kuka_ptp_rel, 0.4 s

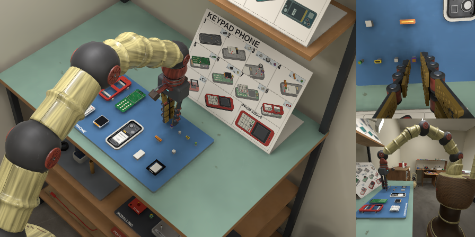R joints -13 44 20 65 0 50 11, 738 159 54, -1 0 -100, -2 100 0, 18. Torso joints 259. Camera -156 -689 1502, 48 44 -76, 70 -71 3

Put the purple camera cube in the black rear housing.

PTP_REL {A1 0.25, A2 0.65, A3 -0.09, A4 -0.59, A5 0.00, A6 0.02, A7 -0.25}
